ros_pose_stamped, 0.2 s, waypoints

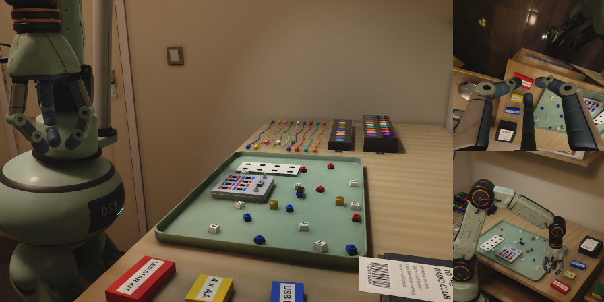R 232 -337 225, 0 0 -100, 20 98 0, 26, tips 0 -22 146, 18 10 146, -18 10 146. Base. Camera 644 -768 352, -32 91 -27, 95 32 -4
pose: {position: {x: 0.2322, y: -0.3367, z: 0.2250}, orientation: {x: -0.100, y: -0.995, z: 0.001, w: 0.001}}
gripper: {position: 0.0260}
thumb: {thumb_x: 0.0000, thumb_y: -0.0215, thumb_z: 0.1463}
index: {index_x: 0.0181, index_y: 0.0101, index_z: 0.1462}
middle: {middle_x: -0.0181, middle_y: 0.0101, middle_z: 0.1462}
base: {forward: 0.0000, left: 0.0000, turn_left: 0.000}

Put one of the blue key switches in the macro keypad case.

pose: {position: {x: 0.2693, y: -0.2939, z: 0.1940}, orientation: {x: -0.220, y: -0.975, z: 0.001, w: 0.001}}
thumb: {thumb_x: 0.0000, thumb_y: -0.0210, thumb_z: 0.1461}
index: {index_x: 0.0184, index_y: 0.0103, index_z: 0.1463}
middle: {middle_x: -0.0183, middle_y: 0.0103, middle_z: 0.1463}
base: {forward: -0.0001, left: 0.0001, turn_left: 0.000}
